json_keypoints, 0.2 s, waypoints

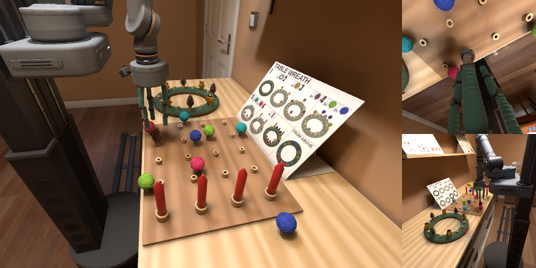R 291 -78 118, 0 0 -100, 21 -98 0, 56. Base. Camera 309 -669 457, 20 80 -56, 97 -23 3
{"arm": {"points": [291.1, -78.6, 237.8, 282.9, -41.2, 118.0, 299.0, -115.1, 117.7]}, "base": [0.0, 0.0, 0.000]}

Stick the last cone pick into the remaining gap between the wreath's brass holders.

{"arm": {"points": [291.4, -79.5, 228.2, 284.0, -42.5, 108.2, 299.9, -116.5, 108.2]}, "base": [0.0, 0.1, 0.000]}
